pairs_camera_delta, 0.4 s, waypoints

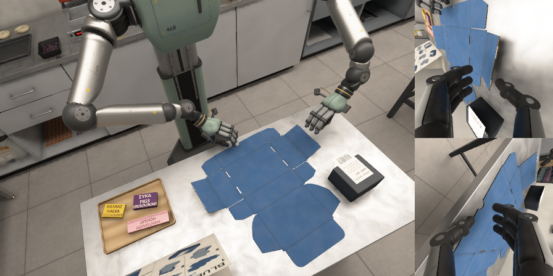R 93 16 1021, 76 54 36, 59 -36 -72, 32, tips 0 -26 145, 23 24 147, 0 24 147, -23 24 147. L 425 -40 960, -49 80 34, 67 10 73, 41, tips 0 30 145, 23 -29 147, 0 -29 147, -23 -29 147. Base. Camera 867, -11 -59 -80

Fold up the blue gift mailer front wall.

R: position x=-11 y=+0 z=+1 rotation rx=-0.1 ry=-1.0 rz=-1.6 grip=+1 thumb thumb_x=+0 thumb_y=+0 thumb_z=+1 index index_x=+0 index_y=+0 index_z=+0 middle middle_x=+0 middle_y=+0 middle_z=+0 ring ring_x=+0 ring_y=+0 ring_z=+0 | L: position x=-5 y=+38 z=+25 rotation rx=-0.2 ry=-1.7 rz=-1.9 grip=-4 thumb thumb_x=+0 thumb_y=-3 thumb_z=+0 index index_x=+0 index_y=+2 index_z=+0 middle middle_x=+0 middle_y=+2 middle_z=+0 ring ring_x=+0 ring_y=+3 ring_z=+0 | base forward=+0 left=+0 turn_left=+0.0
